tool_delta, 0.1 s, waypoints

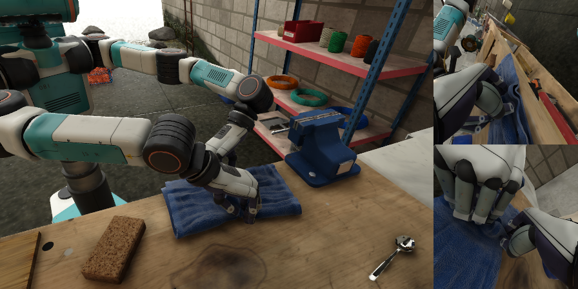R 50 389 306, 11 98 -14, 95 -7 32, 2, tips 18 46 117, 22 63 123, 4 63 123, -13 58 119, -28 60 108. L 13 388 399, 10 93 -35, 89 7 45, 20, tips 13 -24 122, 20 -61 122, 4 -57 123, -12 -61 119, -27 -62 108. Camera 566, 1 58 82, 100 -2 0

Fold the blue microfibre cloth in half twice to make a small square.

R501500505501500500498t503524486i498477492m500487495r500498500l500497500 L503501504500501500480t503493500i501505499m500507500r500507500l500503500
